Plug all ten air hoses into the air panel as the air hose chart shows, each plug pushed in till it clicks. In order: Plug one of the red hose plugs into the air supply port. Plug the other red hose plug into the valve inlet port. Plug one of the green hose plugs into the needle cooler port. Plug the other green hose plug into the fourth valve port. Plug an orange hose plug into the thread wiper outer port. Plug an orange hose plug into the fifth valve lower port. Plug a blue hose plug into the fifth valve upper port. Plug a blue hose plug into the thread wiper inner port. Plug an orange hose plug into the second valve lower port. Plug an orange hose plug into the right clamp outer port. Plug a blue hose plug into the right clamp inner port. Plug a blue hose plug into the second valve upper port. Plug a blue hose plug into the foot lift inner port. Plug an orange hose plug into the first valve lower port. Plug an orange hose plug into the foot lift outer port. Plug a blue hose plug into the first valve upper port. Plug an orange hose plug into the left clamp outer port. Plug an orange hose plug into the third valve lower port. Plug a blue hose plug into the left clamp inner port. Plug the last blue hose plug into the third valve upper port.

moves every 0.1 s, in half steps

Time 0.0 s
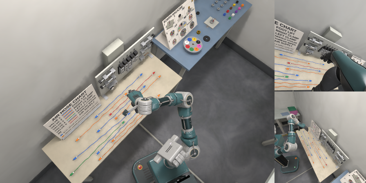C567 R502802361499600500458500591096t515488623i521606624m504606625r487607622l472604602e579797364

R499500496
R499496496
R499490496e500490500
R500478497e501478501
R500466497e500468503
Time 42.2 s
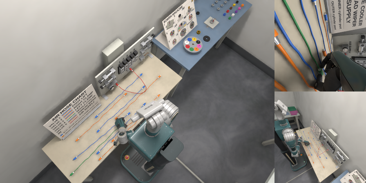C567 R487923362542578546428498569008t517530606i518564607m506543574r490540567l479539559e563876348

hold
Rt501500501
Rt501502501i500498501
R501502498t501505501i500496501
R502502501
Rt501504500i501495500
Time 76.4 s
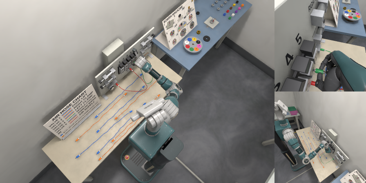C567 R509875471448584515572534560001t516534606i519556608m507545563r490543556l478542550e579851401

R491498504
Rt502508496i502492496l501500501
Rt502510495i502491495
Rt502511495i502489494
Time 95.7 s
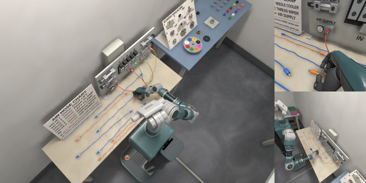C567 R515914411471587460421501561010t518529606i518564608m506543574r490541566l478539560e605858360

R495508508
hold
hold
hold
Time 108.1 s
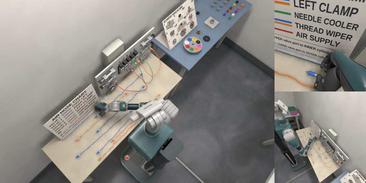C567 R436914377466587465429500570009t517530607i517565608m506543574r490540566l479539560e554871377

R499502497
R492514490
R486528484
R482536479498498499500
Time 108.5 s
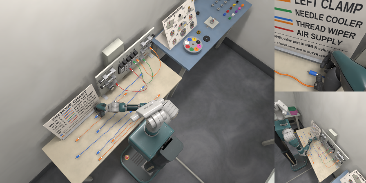C567 R435917376466587465429500571009t517530607i517565608m506543574r490540566l479539560e552871375

R482536479
R488532485
R495530492
R499520497
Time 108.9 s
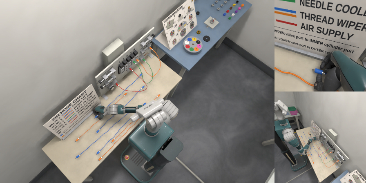C567 R432923373466587464428501570008t517530607i518562607m506543574r490540566l479539560e549872373

hold
Ri499503501
Ri499504501
Rt500503500i500499501
R498510499t500505500i500497501
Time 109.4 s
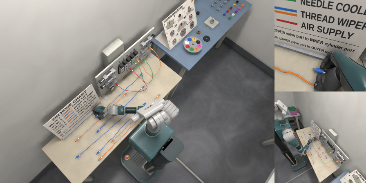C567 R432924373465587465429499570007t518531606i518561607m506543574r490540566l479539560e549872372

Ri500496501
R497508498t500504500i501496500
Rt499502500i500495500
Rt500504498i501496498m500500499r500500499l500500499
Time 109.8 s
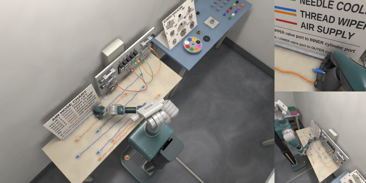C567 R432924373466587464429501570002t518533606i518557608m506543574r490540566l479539560e548872372

Rt501510495i502491495m500500497r500500497l500500497
R502506497t502516492i503487492
Rt501515493m500500497r500500497
R501500498500500500500m500500497r500500497l501501498
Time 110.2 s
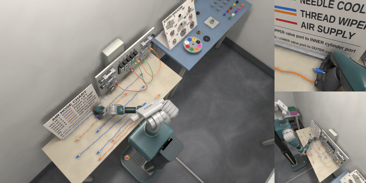C567 R432924373466587464428501570000t518534606i519556607m506543571r490540563l479539557e548872372

R503496499m500500497l501501498
R504480500i503487493m500500497r500500497l501501498
R506462499t501513494i502488494m500500497r500500497l500500498
R501440491496498502500t501508496i502492496m500500497l500500498
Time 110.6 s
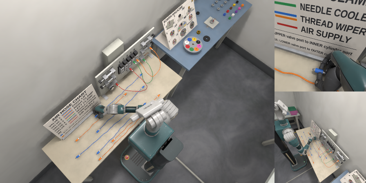C567 R432919373466587464429501570000t518534607i521556608m507543567r490540559l479540554e549872373

R495426478491498506500t500506497i500494497m500500497r500501497l500500498
R484410459484496511500m500500497l500501498e496496510
R475402442477496514500i499494497m500501498e488498504
R469394433475492517500m500501498r499501499l500501499e478498501
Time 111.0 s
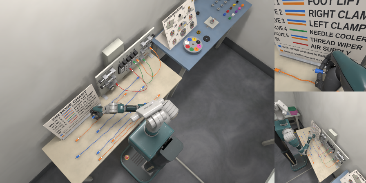C567 R429900364460579453427504568001t517534606i519556608m507544564r490541557l479541552e549872374

R468390430473490516500m500501499l500501499e473498497
R469386433473488516500m500501499r499501499e466492512
R470386436473488516500r500501499e462484533
R472384440475486517500t501508496i502493496e458480537
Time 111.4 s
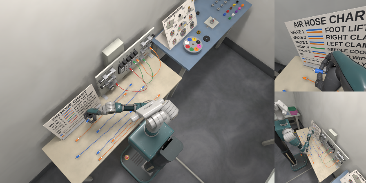C567 R422877350456563436421507561002t517534606i519556608m507545563r490542556l478542551e542870376

R475380446476482516500t501509495i502491495e455470549
R479376451476480516500t501511494i502490494r500501500e448466548
R481376459477480514500t500509495i501491495e448456557
R485372464479478515500t500511495i501490495e447450561
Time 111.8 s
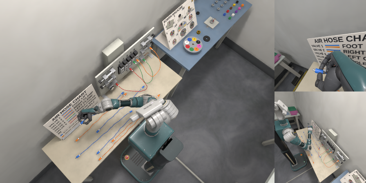C567 R418851341460547421413508549001t517534606i519556608m507545563r490543556l478542551e532864386

R492370476480476513500t501512494i502489494
R510380495481480507500t502513493i503487492
R528396515486488500500t502515492i503486491
R557426541489500491500
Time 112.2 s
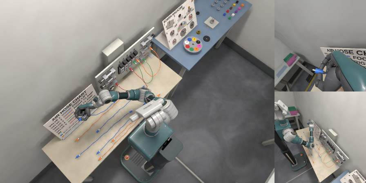C567 R421827341468536412408510538001t516534606i519556608m507545563r490543556l478542551e525855395

R578454564492510483500
R593480580494518475500
R598496588494520472500
R599508591495520471500
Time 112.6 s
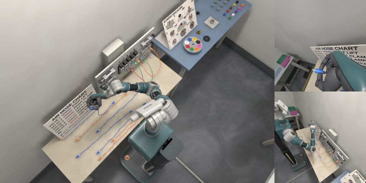C567 R440823359463537415416527548001t516534606i519556608m507545563r490543556l478542551e539851405

R599516591495520471500
R599520591497520472500
R599520591497520472500
R598522593497520472500
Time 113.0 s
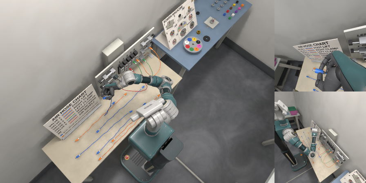C567 R459827378459543419431543558001t516534606i519556608m507545563r490543556l478542551e562844413

R598524593495522471500
R596526592495524473500e615452495
R596526592498526473500t501515492e610450487
R594530590502532475500e613440479
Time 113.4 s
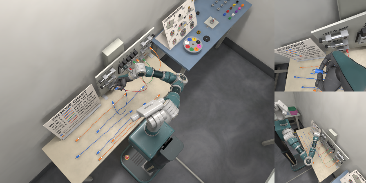C567 R479832398454549426451556567001t516534606i519556608m507545563r490543556l478542551e585834413

R595534589503538476500e615432471
R594538583507540478500e594466456
R592540579510542480500e569504444
R591544581510544480500e553524439
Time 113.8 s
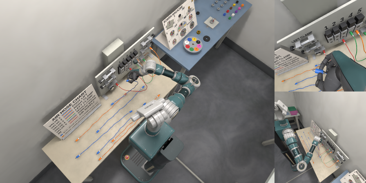C567 R497840416442559443481557580001t516534606i519556608m507545563r490543556l478542551e604827405

R591548584510546480500
R590552586510546480500
R587556586511546479500
R583556590511546479500
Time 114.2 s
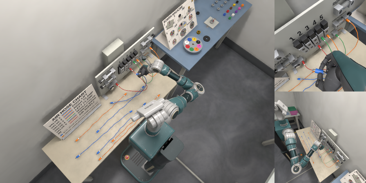C567 R515851435437570467514552584001t516535606i519556608m507545563r490543556l478542551e611832394

R575558595508548479500t501514492
R559560601508548479500
R541560604511546479500
R514554606511544479500
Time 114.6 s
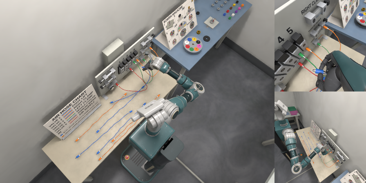C567 R526863456440580491546543577001t515535606i519556608m507545563r490543556l478542551e611831394

R491548603510542480500
R474534590509534486500
R468522570506524490500
R472510541
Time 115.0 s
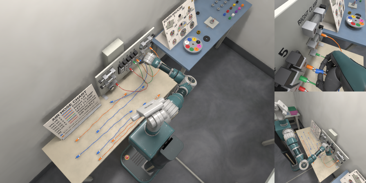C567 R521869474447585506565535568001t515535606i519556608m507545563r490543556l478542551e599831406

R480502520502506497500
R491500506t501513493i503487492
Rt500508496i501491495r500500499
Rt501506497i501493496
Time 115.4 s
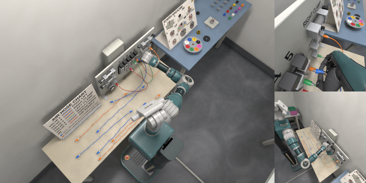C567 R519870476448585507566535567001t514534606i519556608m507545563r490543556l478542551e595833408

hold
hold
R498498499492506505500
R497498501485512509500
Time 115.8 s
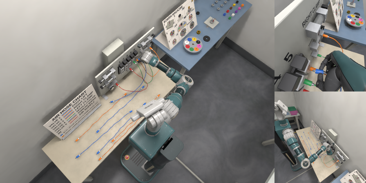C567 R519870476446584506567538564001t515534607i519556608m507545563r490543555l478542551e594833408

R496498502478516512500
R496498502476516511500
R495496504476516511500
R496496502479516510500
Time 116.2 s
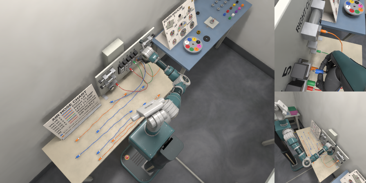C567 R517870477440580499570553548001t515534607i519556608m507545563r490543555l478542551e589835410

R497498501486510508500
hold
hold
hold
hold
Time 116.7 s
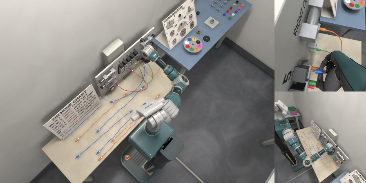C567 R517870477438579497570556544001t515534607i519556608m507545563r490543555l478542551e587835411

R496498500
R493498503502500501500
R490498505502502501500
R490498505502504501500
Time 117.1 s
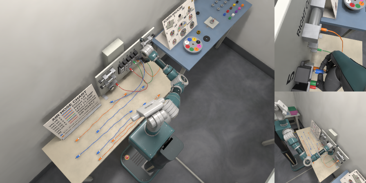C567 R516870478438579498570556543001t514534606i519556608m507545563r490543555l478542551e586836411

R492496505502504501500
Rt502508496i502492495
Rt502509495i502490494
Rt503511494i503489493
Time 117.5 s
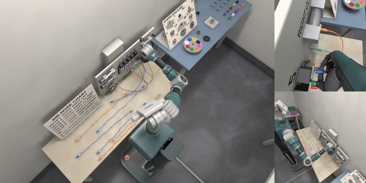C567 R516869479438578499571556543001t514534606i519556607m507545563r490543555l478542551e585836411

R496498500t503514492i503486491
R496498500503506499500t504518489i504483488
R493498503503510499500i504482488
R490498505501512498500t505519489
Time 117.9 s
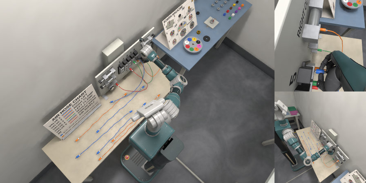C567 R515870479438579503573556540001t513535606i519556607m507545563r490543555l478542551e585837411

R487496509501512498500
R486496510501508498500
R486496510500506500500
R487496509
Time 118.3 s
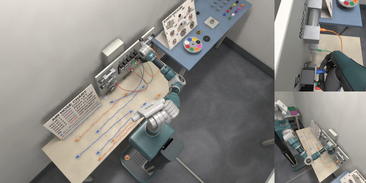C567 R514870480439579506575555536000t511536605i519556607m507545563r490543555l478542551e582837412

R491496506500502500500
hold
hold
R493498503502498501500t508518490i504482489r499500500
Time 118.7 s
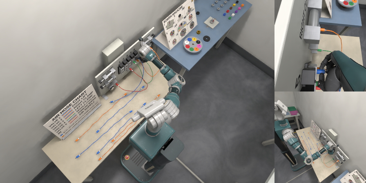C567 R514869480439579506576555535000t511536605i519556608m507545563r490543555l478542551e581837412

R495498504503496502500t508513493i503488492m500499503r500499502l500499501
R497498501505492503500t506502498i500499497m500498507r500499504l501499503
R500498500504490505500t505495502i499507500m500499507r500498508l501497506
R501498498504492505500t505493503i499508501m500500508r500499505l501498507
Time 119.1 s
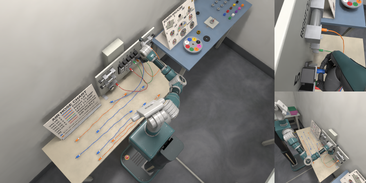C567 R513869480437577504572556541003t515534606i518560607m507543569r490541561l479540555e583837411

R504498498503494502500t505492503i499508502
R508494495t502496500i499504501m500499503r500500502
R512486493t502498499i500501500m500500502r500500502l500500502
R521478490i500499500r500500502l500500501e525484497
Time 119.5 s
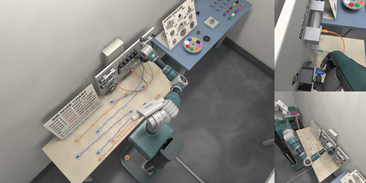C567 R515868480436577504571556543011t518528607i517566608m507543574r490541564l479539559e585837411

R535470482t499501499r500500502
R550468466502496501500t499501500
R559472445503492499500
R551488419507484497500
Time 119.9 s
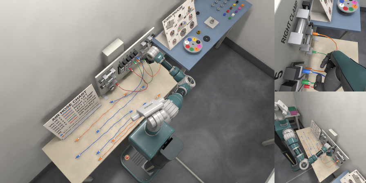C567 R526862472436577503569555546010t517529606i517565608m507544574r490541566l479539560e597832407

R531506399512476496500
R493528387516466494500
R460544387519462493500
R434554394520456494500
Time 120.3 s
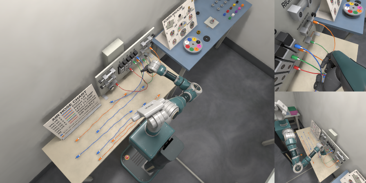C567 R523869450439580498558546568010t517529607i517565608m507544574r490541566l479539560e608835395

R423560401522452495500e502520478
R418560405525450494500e496518488
R416560404525448494500
R415558403525446497500
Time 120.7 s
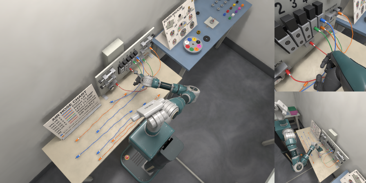C567 R507881430445583491530530590010t517529607i517565608m507544574r490541566l479539560e607840392

R413560405525446497500
R414562408524450499500
R414564412524452499500
R411570424522456499500e450552478
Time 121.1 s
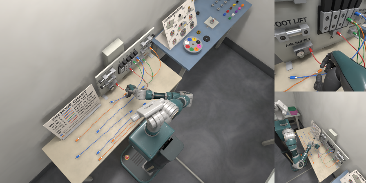C567 R489894411450586486496513599010t517529607i517565608m507544574r490541566l479539560e599851386

R407576441521460501500e442550482
R410584469516466501500e436544488
R419584494513474501500e436538493
R439566511509484501500e448524500
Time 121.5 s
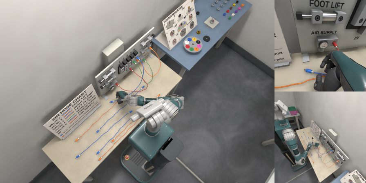C567 R472911405453587485473502596010t517529607i517565608m507544574r490541566l479539560e586861383

R460546515504490500500
R483522513
R497508505502500501500
R502500501
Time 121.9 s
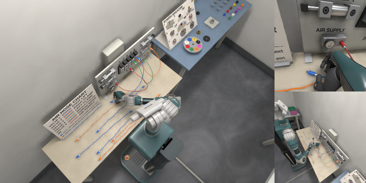C567 R468915407453587485470501595010t517529607i517565608m507544574r490541566l479539560e581863384

hold
hold
hold
R489512495
R479526492500498500500
